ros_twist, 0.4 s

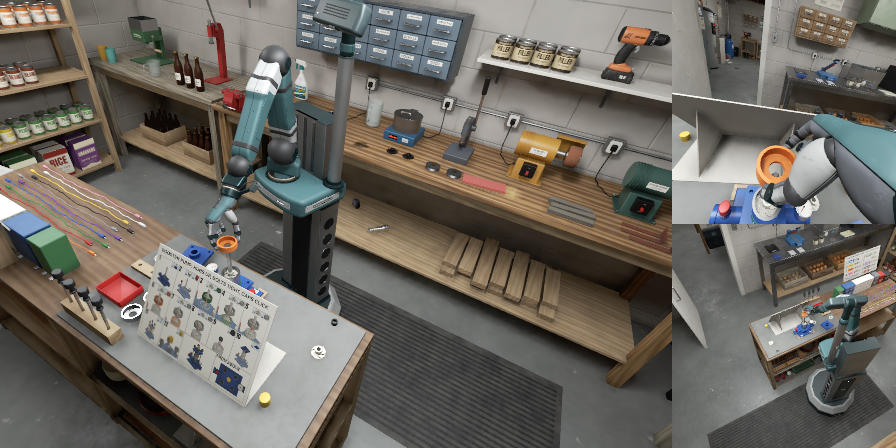R 456 225 261, 6 47 -88, 99 -11 0, 34, tips 15 13 124, 16 80 126, 6 45 63. Base. Camera 857 1003 1008, -60 -52 -61, -70 70 9

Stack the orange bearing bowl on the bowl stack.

twist: {linear: {x: 0.002, y: -0.002, z: -0.108}, angular: {x: 0.00, y: 0.00, z: 0.00}}
gripper: {position: 0.019}
thumb: {thumb_x: 0.000, thumb_y: 0.000, thumb_z: 0.000}
index: {index_x: 0.000, index_y: 0.000, index_z: 0.000}
middle: {middle_x: 0.000, middle_y: 0.000, middle_z: 0.000}
cmd_vel: {linear: {x: 0.000, y: 0.000}, angular: {z: 0.000}}
